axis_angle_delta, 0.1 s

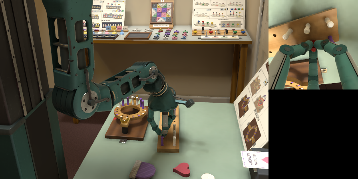R 232 256 45, -1 0 -100, -67 -74 0, 3, tips 0 -9 153, 9 5 153, -8 5 153. Base. Camera 336 -643 595, -19 90 -40, 98 19 -5

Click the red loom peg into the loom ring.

position: -0.2 0.1 1.2; rotation: 0.43 -0.50 0.75 0.2; gripper: 1.6; thumb: 0.0 2.1 -1.4; index: -2.6 -1.5 -2.0; middle: 2.6 -1.5 -2.1
base: 0.0 0.0 0.0
